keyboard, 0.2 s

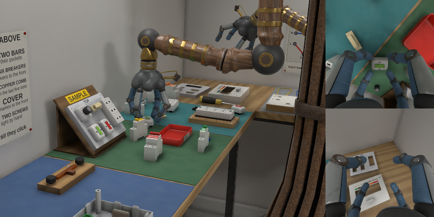R 326 294 2126, -53 69 48, 84 51 20, 109, tips 0 -64 179, 64 0 179, 0 65 179, -64 0 179. L -43 487 1570, 0 100 0, 88 0 -48, 67, tips 0 43 178, 43 0 179, 0 -44 179, -43 0 179. Camera 526, 1 28 96, 100 -3 0

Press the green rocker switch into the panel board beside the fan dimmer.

L> f4
